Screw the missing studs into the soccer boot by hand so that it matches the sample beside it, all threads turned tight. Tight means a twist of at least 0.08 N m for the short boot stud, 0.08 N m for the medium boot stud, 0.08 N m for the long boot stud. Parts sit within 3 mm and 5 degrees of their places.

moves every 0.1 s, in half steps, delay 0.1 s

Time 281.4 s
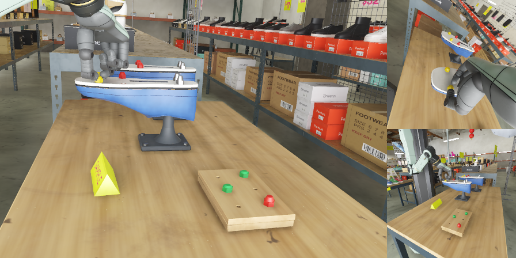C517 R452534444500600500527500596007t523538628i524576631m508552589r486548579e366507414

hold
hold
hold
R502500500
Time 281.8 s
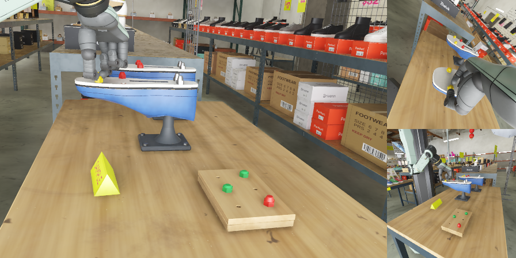C517 R451534444500600500521500598007t523538628i524576631m508552589r486548579e370507414

hold
hold
hold
R500502500t499501500i500497500
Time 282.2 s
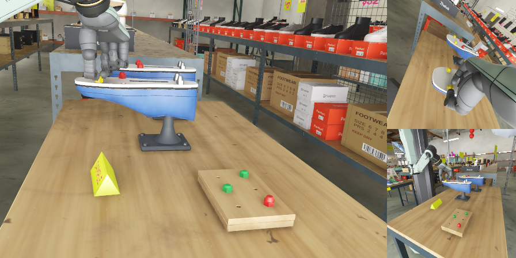C517 R452534444500600500521500598007t523538628i524576631m508552589r486548579e370507414

R500506500500502498500t500504500i501495500
R500504500500504498500i501495500
R500500500500510500500t500503500i501495500
R498500498500540500500t500498500i500498500
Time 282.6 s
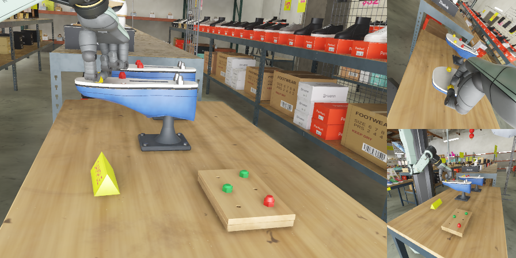C517 R452535444500600500524500597003t522540629i524571631m508552589r486548579e369507414

R498502498500572500500t500502498i500497498m500500499
R498500498500580500500m500500497r500501498
R498500496500574498500t501505499i501495498m500500496r500500497
R498500496500568498500t501505499m500500496r500500496
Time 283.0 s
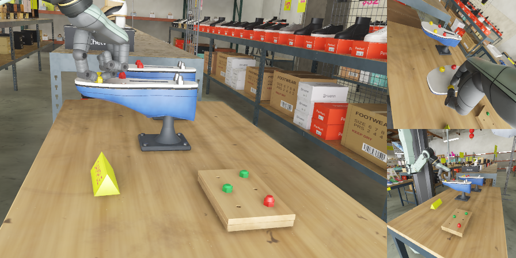C517 R451535443499600500567501574003t522540628i524571631m508553587r486549578e357507414

R498500498500564498500i501494497m500500496r500500497
R498502498500560498500t501505498i501493496m500500496r500501497
R498502498500554498500t501507498i501492496r500501497
R498500500500534500500i502491496m500500497r500501497
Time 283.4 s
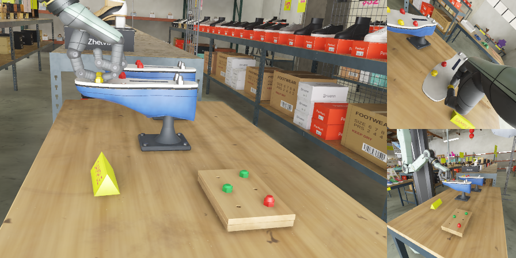C517 R451535443500600500594500534002t523540628i524571631m508553582r486549574e346505410

R500500500500512500500
R500502500t501508497i502490495m500501498r500501498
hold
Rt500507497i501491495m500501499r500501498
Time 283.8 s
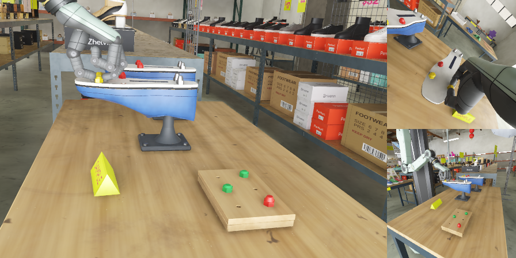C517 R451534443500600500597500524002t523540629i524570632m508553579r486550571e345505408

R500500500t500503499i501497498m500499500r500499500
R500496500500496500500t500499500i501500500m500499501r500499501
R500496500500476500500i500501500
R500498502500454500500t500498500
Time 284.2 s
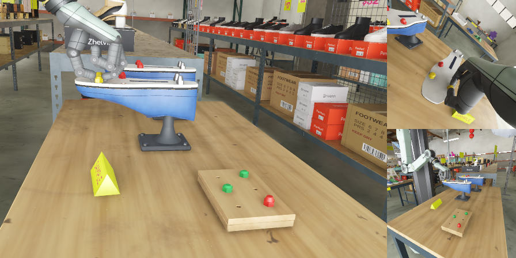C517 R451534443500600500596500528002t523540629i525571632m508553579r486550571e345505408

R502500502500444500500t500498500i500502500
R502500502500442500500t500497500i500503500
R502500502500438500500i500505499m500500503r500500503
R502500502500430500500t500499500i499503499m500500505r500499505
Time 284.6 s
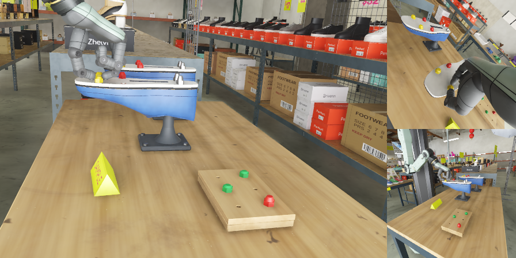C517 R451534443500600500575500566007t523537629i524574632m508553580r486550571e350506412

R502498502500422502500m500500507r500499506
R502500502500416502500m500500506r500499505
R502500502500424502500m500500504
R500498500500456502500m500500502r500500502
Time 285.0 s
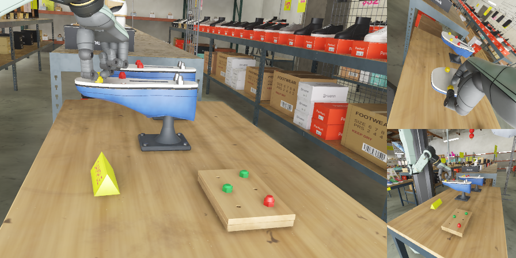C517 R451534444501600500525500597008t523537629i524576631m508552588r486548578e366507414

R500498500500486502500
R498500500m500500501
hold
hold
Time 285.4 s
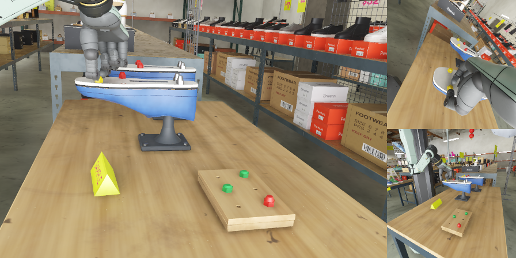C517 R451534444500600500512500599008t523537629i524576631m508552589r486548579e373507414

R502500500500500500500
R500502500t499502500i500497500
R498508500500502500500t500504500i501495500
R498512500t500504500i501495500
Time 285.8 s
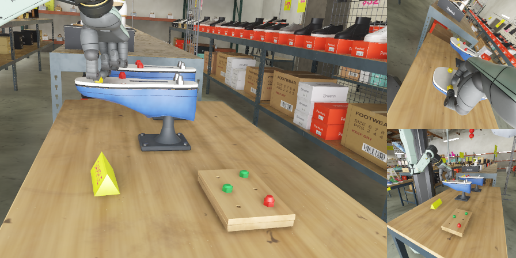C517 R452534444500600500513500599006t522538629i524574631m508552589r486548579e372507414

R500508500500502500500i501495500
R500504500500504500500t500498500i500499499
Rt501503498i501494497m500500498r500500498
R500504500500516500500t502509495i502490494m500500496r500500496
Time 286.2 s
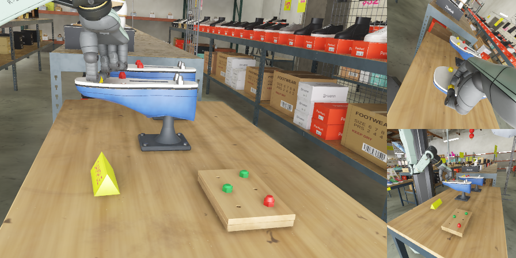C517 R451535444500600500515500599003t522539628i524571631m508552589r486548579e371507414

R500502498500554500500t501512494i502487493
R498502496500580500500t501512495m500500496r500500497
R498500496500582500500t501514495i502487494m500500496r500500497
R498502496500578500500m500500496r500500497
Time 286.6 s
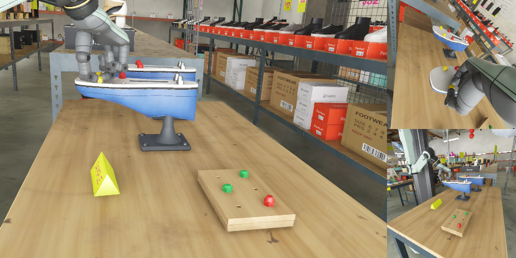C517 R451536443499600500554500584002t522540628i524570630m508552584r486549575e361507414

R498502498500570498500i503486493m500500496r500501497
R498502498500564498500t502513494m500500496r500501497
R498502498500560500500
R498502498500558500500m500501497r500501497
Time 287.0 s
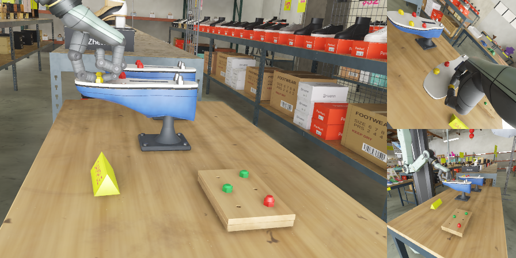C517 R451535443500600500589500545002t522540628i526570631m508552579r486549571e347506411

R496502500498558498500
R496502500498556500500
R496502500500556500500m500501499r500502498
R496502500500558500500
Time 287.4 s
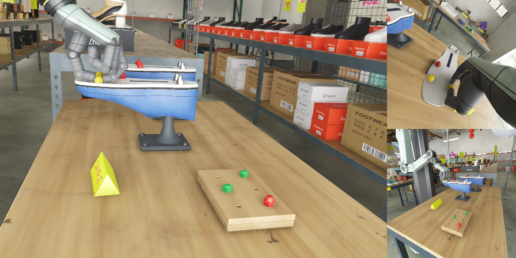C517 R451535443500600500600500504002t522540628i526570631m508553577r486550568e345505406

R496502500500560500500
R496502500500564500500
R496504500500572502500
R496504500500578502500
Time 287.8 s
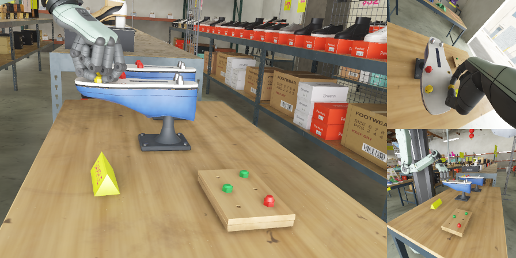C517 R451535443501600501591500458003t520540628i526571631m508554576r486552567e352506405

R496504498498556502500
R494504496498526502500t509514494
R494504496500512502500
hold
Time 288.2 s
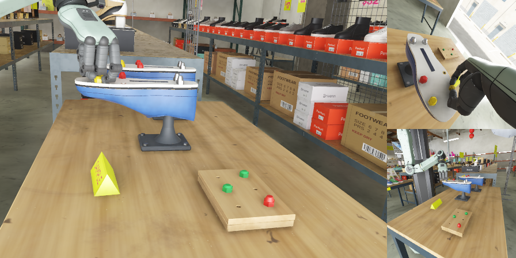C517 R451535443501600500572500431003t516540628i527570631m508554576r486552567e361507411

R494504496500504502500
hold
Rt511514494
hold
R494502496t508513494i500487493
R494494496t504505498i500495497
